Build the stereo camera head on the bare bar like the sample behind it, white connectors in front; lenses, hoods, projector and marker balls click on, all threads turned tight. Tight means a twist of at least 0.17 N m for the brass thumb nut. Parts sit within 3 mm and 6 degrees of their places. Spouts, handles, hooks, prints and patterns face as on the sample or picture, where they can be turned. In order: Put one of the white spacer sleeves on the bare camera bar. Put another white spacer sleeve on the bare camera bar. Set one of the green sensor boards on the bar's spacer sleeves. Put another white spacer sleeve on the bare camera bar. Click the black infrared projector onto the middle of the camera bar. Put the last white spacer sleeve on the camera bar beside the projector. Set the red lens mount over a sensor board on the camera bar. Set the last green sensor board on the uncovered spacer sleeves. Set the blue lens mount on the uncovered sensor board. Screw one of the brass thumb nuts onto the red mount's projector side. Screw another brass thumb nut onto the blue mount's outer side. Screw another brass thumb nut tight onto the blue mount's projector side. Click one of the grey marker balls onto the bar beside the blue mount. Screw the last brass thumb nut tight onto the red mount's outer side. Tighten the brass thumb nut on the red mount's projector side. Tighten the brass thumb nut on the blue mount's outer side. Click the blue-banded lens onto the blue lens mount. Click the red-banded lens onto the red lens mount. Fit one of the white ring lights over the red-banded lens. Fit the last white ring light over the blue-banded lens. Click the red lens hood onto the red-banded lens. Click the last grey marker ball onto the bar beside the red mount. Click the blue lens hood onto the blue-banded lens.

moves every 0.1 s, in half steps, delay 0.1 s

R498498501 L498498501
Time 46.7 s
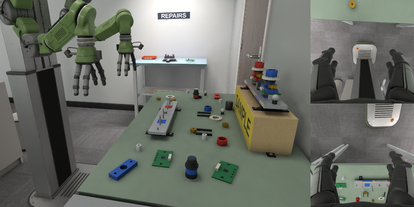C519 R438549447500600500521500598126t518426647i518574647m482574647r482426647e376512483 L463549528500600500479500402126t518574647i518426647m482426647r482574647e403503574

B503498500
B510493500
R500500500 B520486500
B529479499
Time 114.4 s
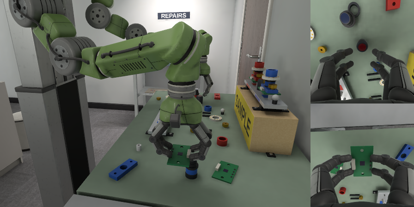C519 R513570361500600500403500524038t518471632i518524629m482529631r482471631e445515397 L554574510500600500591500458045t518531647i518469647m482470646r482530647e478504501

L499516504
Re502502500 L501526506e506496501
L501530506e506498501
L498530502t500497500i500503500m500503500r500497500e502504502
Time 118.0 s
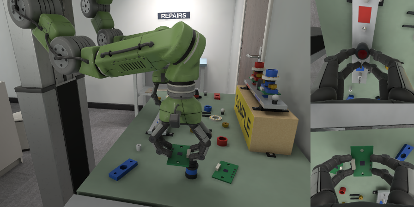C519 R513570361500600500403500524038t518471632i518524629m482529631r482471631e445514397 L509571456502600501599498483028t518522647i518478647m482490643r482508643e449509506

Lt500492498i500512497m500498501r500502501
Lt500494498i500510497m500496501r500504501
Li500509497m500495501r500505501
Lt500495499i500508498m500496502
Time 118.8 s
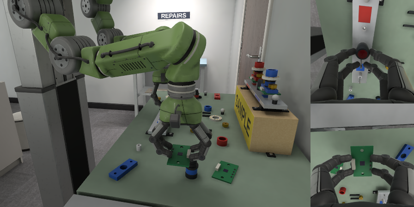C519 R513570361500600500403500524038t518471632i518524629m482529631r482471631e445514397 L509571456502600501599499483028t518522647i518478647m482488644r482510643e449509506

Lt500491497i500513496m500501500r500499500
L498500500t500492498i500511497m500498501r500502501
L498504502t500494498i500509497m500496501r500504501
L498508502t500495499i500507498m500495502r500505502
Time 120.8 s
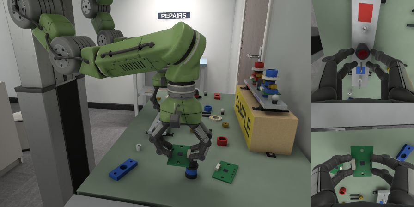C519 R513570361500600500403500524038t518471632i518524629m482529631r482471631e445514397 L508574456502600501599499483039t518528647i518472647m482479646r482519646e449510506

L498480500r500506501
L498472500t500496499i500503499m500503500r500497500
L498474500t500494500i500506500m500505500
L500480500m500505500r500495500
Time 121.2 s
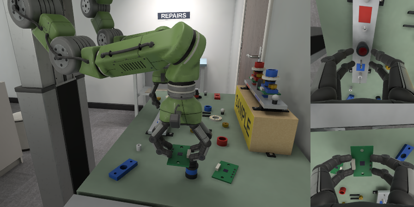C519 R513570361500600500403500524038t518471632i518524629m482529631r482471631e445514397 L508570456502600501599498483038t518527647i518473647m482475647r482525646e449509506

Lt500495500i500505500m500505500r500495500
Lt500494500i500505500m500505500r500496500
Lt500494500i500505500m500505500r500495500
L498500502498500500500t500495500i500505500m500505500r500495500
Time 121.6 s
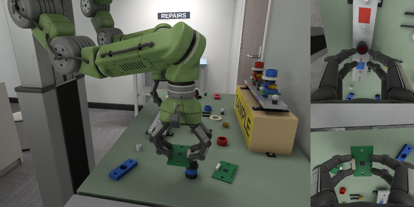C519 R513570361500600500403500524038t518471632i518524629m482529631r482471631e445514397 L509568456502600501599499483022t518518647i518480647m482482647r482518646e449508506

L498500502498500502500t500494500i500505500m500505500r500495500
Lt500494500i500505500m500505500r500495500
L500500500t500495500i500505500m500505500r500495500
Lt500494500i500506500m500505500r500495500
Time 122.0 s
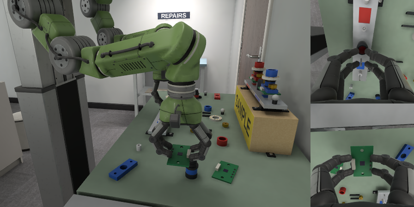C519 R513570361500600500403500524038t518471632i518524629m482529631r482471631e445514397 L509568456501600500599500483011t518512647i518485647m482487647r482513646e449508505

Lt500495500i500506500m500505500r500495500
Lt500494500i500506500m500505500r500495500
Li500506500m500505500r500495500
Lt500498499i500502499m500502499r500498499
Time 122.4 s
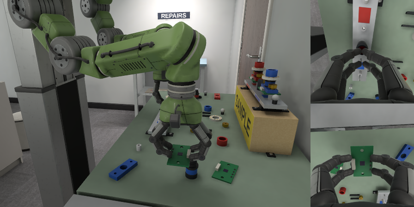C519 R513570361500600500403500524038t518471632i518524629m482529631r482471631e445514397 L509569456501600500599500483000t518506647i518492648m482493647r482507647e449508505

L498500500t500492496i500511495m500511495r500490495
L498506500t500495498i500507497m500506498r500494498
L498510500m500506498
L498512502
L497516503t500484492i500523488m500522488r500478488
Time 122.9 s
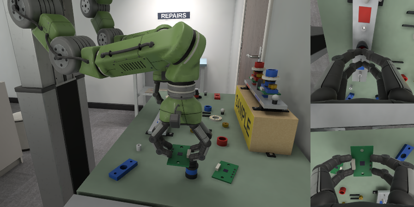C519 R513570361500600500403500524038t518471632i518524629m482529631r482471631e445514397 L509569456501600500599499483000t518504647i518493647m482494647r482506647e449509505

L497520503t500474483i500537474m500536474r500463474
L497524503498500502500t500468477i500544465m500543464r500457464
L495528505r500458465
L493530506m500542465
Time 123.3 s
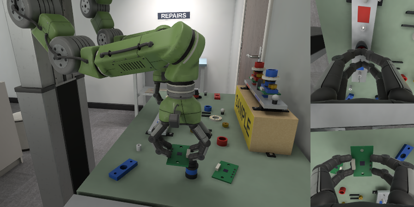C519 R513570361501600500403501524038t518471632i518524629m482529631r482471631e445514397 L509570456502600500598498483000t519503645i518494645m482495646r482505646e449509505

Li500543467
hold
hold
L493524506
L493518506
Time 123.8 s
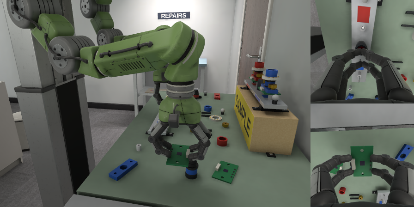C519 R513570361501600500403501524038t518471632i518524629m482529631r482471631e445514397 L509570456502600500598498483000t519502645i518494645m482495646r482504646e449509505

L495514505
L495508503t500470479m500541466r500459466
L495502503t500479486i500533478m500532477r500469477
L495498503t500493496i500515493m500514493r500487493
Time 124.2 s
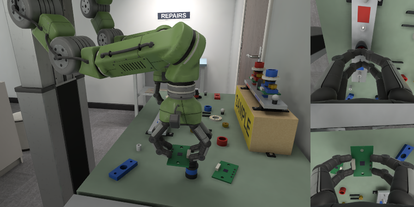C519 R513570361500600500403500524038t518471632i518524629m482529631r482471631e445514397 L509570456501600500598499483000t519503645i518494645m482495646r482504646e449509505

R498496498 L496488501t500510501i500494501m500492500r500508500
R492496492 L495480495t500516501i500486501m500485501r500515501
R483496477 L488482476t500515501i500485501m500484501r500515501
R472496459 L478492450
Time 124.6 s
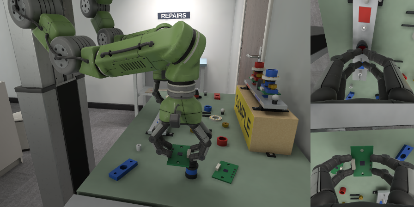C519 R512570360500600500403500523038t518471632i518524629m482529631r482471631e445514397 L508567455500600500599500483013t519515646i518486646m482486646r482514646e450508505

R463498439 L467498417
R454500424 L455498391
R448500415 L450498378
R446500414 L446500373
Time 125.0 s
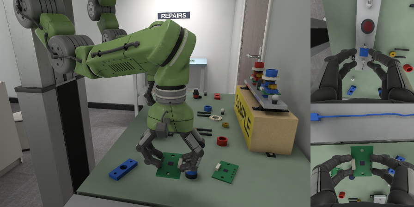C519 R504570346501600501403501524038t518471632i518524629m482529631r482471631e444513394 L501567436501600500599500483026t519521647i518479647m482478647r482521647e458510497

R446498414 L446506371
R449498419 L447514375
R459498436 L452540386
R469498452 L459564403
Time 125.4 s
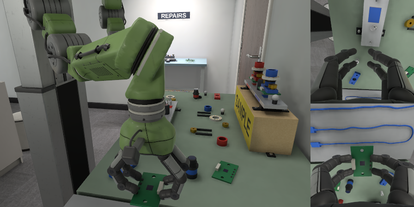C519 R493570328501600501403501524038t518471632i518524629m482529631r482471631e446512388 L490569409501600501599500483026t519521647i518479647m482478647r482521647e464512479

R479498472 L471560437
R490498490 L485538471
R496498501 L494518491
L498506500
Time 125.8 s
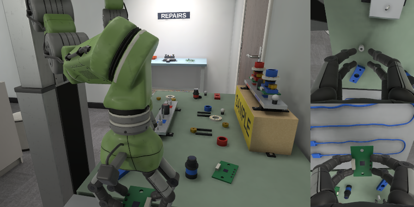C519 R490570322501600501403501524038t518471632i518524629m482529631r482471631e446512386 L485580397500600501599500483026t519521647i518479647m482478647r482521647e464514472

R498498502
hold
hold
hold
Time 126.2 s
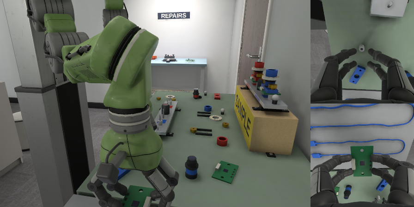C519 R490570322501600500403500524038t518471632i518524629m482529631r482471631e446512386 L485581397500600500599500483026t519521647i518479647m482478647r482521647e464514472

L500498502
hold
L501500504
hold
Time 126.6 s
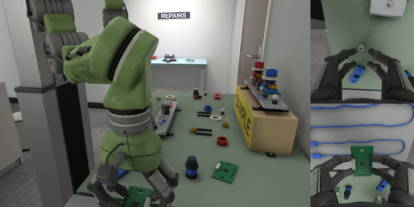C519 R490570322501600500403500524038t518471632i518524629m482529631r482471631e446512386 L485580397500600500599500483026t519521647i518479647m482478647r482521647e464514472

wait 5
L498498502
hold
L498498502
hold
hold
L497504503
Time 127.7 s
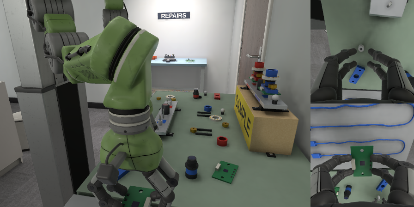C519 R490570322501600500403500524038t518471632i518524629m482529631r482471631e446512386 L485581397500600500599500483026t519521647i518479647m482478647r482521647e464514472

L495510505
L495518505
L495526503t500497500i500503500m500503500r500497500
L497524503t500495500i500505500m500506500r500495500
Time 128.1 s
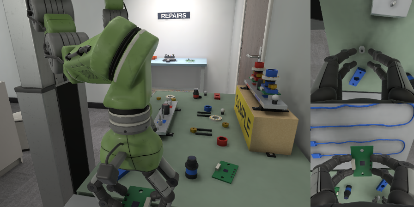C519 R490570322501600500403500524038t518471632i518524629m482529631r482471631e446512386 L484584398500600500599500483025t519520647i518479647m482479647r482521647e464516472

L498514502t500495500i500505500r500495500
L498506502t500495500i500505500m500506500r500495500
Lt500495500i500505500m500505500r500495500
Lt500497499i500504499m500504499r500496499
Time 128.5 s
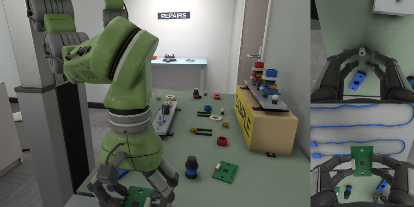C519 R490570322501600500403500524038t518471632i518524629m482529631r482471631e446512386 L484587398500600500599500483013t519514647i518485647m482486647r482515647e464516472

Lt500493497i500511496m500511496r500489496
Lt500488494i500518492m500516492r500484492
Lm500515493r500485493
Lt500488495i500517492
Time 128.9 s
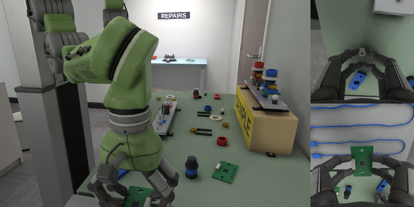C519 R490570322501600500403500524038t518471632i518524629m482529631r482471631e446512386 L484587398500600500599500483009t519512646i518487646m482494643r482506643e464516472

Li500518492
L498498502t500487495i500519492m500511495r500489495
L498490502i500518492
L499478504
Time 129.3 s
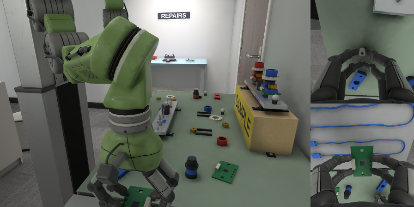C519 R490570322501600500403500524038t518471632i518524629m482529631r482471631e446512386 L484586398500600500599500483009t519512646i518487646m482495643r482506643e464516472

L502450510t500489495i500517493m500509496r500491496
L509426523t500490496i500516494m500508497r500492497
L521412548i500514494m500507497r500493497
L534416578t500491496m500506497r500494497
